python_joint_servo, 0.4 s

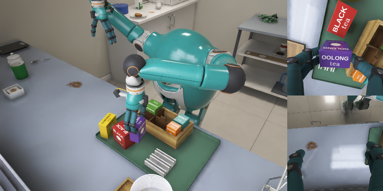R joints -4 125 73 105 -43 114 145, 307 -286 305, 0 0 -100, 0 100 0, 126, tips 0 -75 146, 12 74 147, -12 74 147. L joints 123 58 -78 85 -73 98 -110, 540 148 149, 0 0 -100, -97 -26 0, 56, tips 0 37 145, 12 -36 146, -12 -36 146. Torso joints 419. Base. Camera 951 548 688, -61 -54 -59, -65 76 -2
right.servo_j([-0.075, 2.190, 1.281, 1.839, -0.758, 1.995, 2.529])
right.gripper.move(0.126)
right.move_thumb(0.000, -0.075, 0.146)
right.move_index(0.012, 0.074, 0.147)
right.move_middle(-0.012, 0.074, 0.147)
left.servo_j([2.146, 1.019, -1.354, 1.484, -1.268, 1.708, -1.920])
left.gripper.move(0.056)
left.move_thumb(0.000, 0.037, 0.145)
left.move_index(0.012, -0.036, 0.146)
left.move_middle(-0.012, -0.036, 0.146)
torso.move(0.419)
base.move(0.000, 0.000, 0.000)

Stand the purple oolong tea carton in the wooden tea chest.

right.servo_j([-0.053, 2.192, 1.262, 1.837, -0.754, 1.994, 2.525])
left.servo_j([2.280, 1.034, -1.383, 1.636, -1.152, 1.722, -1.195])
left.gripper.move(0.042)
left.move_thumb(0.000, 0.022, 0.142)
left.move_index(0.012, -0.024, 0.145)
left.move_middle(-0.012, -0.024, 0.144)
torso.move(0.418)
